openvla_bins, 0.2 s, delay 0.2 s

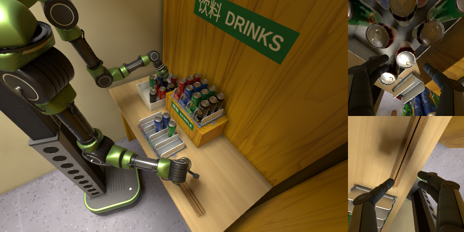R 35 316 887, -7 64 76, -48 65 -59, 49, tips 0 -33 145, 12 32 146, -12 33 146. L -87 -226 1267, -7 64 77, 93 31 -18, 73, tips 0 46 145, 12 -44 147, -12 -44 147. Base. Camera 1010, 6 -64 -77

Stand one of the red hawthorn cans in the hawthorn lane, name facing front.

128 128 128 128 128 128 100 128 128 128 128 128 128 128 128 128 128 138 140 128 129 130 125 128 126 128 128 130 128 128 130 128 128 128 128
